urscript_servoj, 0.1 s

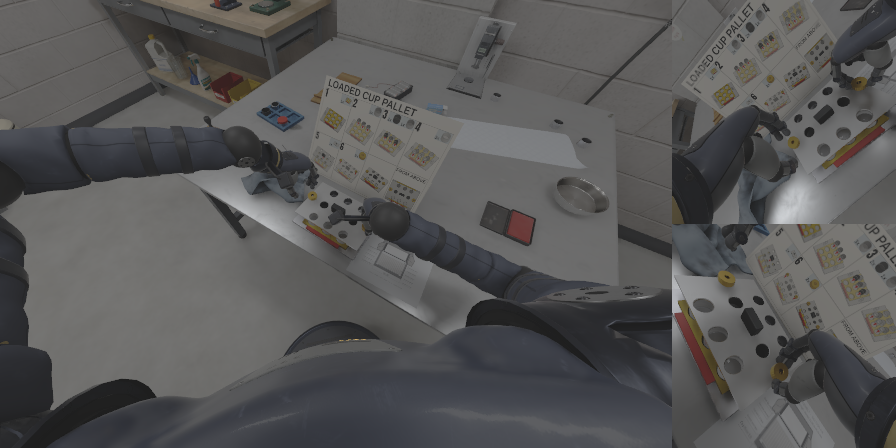R joints 16 36 -45 131 3 -98 66, 421 -164 803, 0 0 -100, 97 -24 0, 24, tips 15 26 124, 24 65 125, 6 65 125, -10 42 58, -21 41 53. L joints 94 29 -110 101 74 -36 26, 526 -1 879, 0 0 -100, -56 83 0, 37, tips 15 -21 124, 24 -73 126, 6 -73 125, -10 -40 66, -21 -39 60. Torso joints 661. Base. Camera 117 -13 1356, 51 -10 -86, -19 -98 0
servoj([0.2869, 0.6225, -0.7888, 2.2836, 0.0609, -1.7123, 1.1509]) # right
rq_move(191) # right
set_thumb([0.015, 0.026, 0.124]) # right
set_index([0.024, 0.065, 0.125]) # right
set_middle([0.006, 0.065, 0.125]) # right
set_ring([-0.010, 0.042, 0.058]) # right
set_little([-0.021, 0.041, 0.053]) # right
servoj([1.6380, 0.5020, -1.9273, 1.7639, 1.2863, -0.6278, 0.4463]) # left
rq_move(157) # left
set_thumb([0.015, -0.021, 0.124]) # left
set_index([0.024, -0.073, 0.126]) # left
set_middle([0.006, -0.073, 0.125]) # left
set_ring([-0.010, -0.040, 0.066]) # left
set_little([-0.021, -0.039, 0.060]) # left
set_torso([0.661])
set_base([0.000, 0.000, 0.0000])

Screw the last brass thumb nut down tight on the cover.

servoj([0.2865, 0.6859, -0.7814, 2.2947, 0.1390, -1.6013, 1.0645]) # right
rq_move(195) # right
set_ring([-0.010, 0.043, 0.057]) # right
set_little([-0.022, 0.042, 0.052]) # right
set_ring([-0.010, -0.040, 0.065]) # left
set_base([0.000, 0.000, 0.0003])
